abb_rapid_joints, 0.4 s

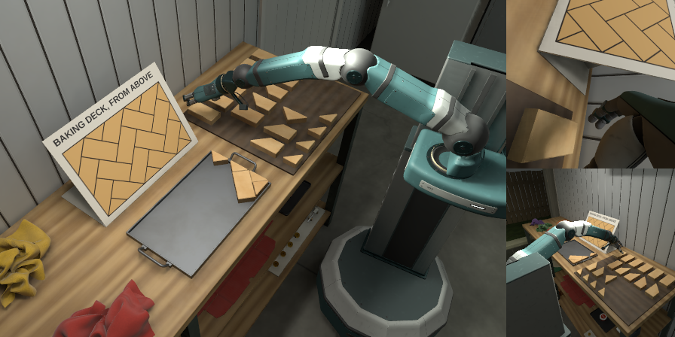R joints 86 63 56 9 -53, 100 -813 74, -45 -44 -78, 69 -72 2, 85, tips 15 -3 125, 21 96 125, 4 97 126. Torso joints 639. Base. Camera 1104 -131 1114, -59 -28 -76, -46 89 3
MoveAbsJ [85.9,63.2,55.6,8.7,-52.7], vmax, fine, tool0;
g_MoveTo 84.9;
Set_thumb [15.2,-3.3,124.6];
Set_index [21.5,96.3,125.4];
Set_middle [4.2,96.9,125.6];
Set_torso [639.1];
Set_base [0.0,0.0,0.0];

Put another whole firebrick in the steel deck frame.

MoveAbsJ [85.0,64.6,58.9,4.1,-52.7], vmax, fine, tool0;
g_MoveTo 85.0;
Set_thumb [15.3,-2.8,124.4];
Set_index [21.4,96.5,125.4];
Set_middle [4.2,97.1,125.6];
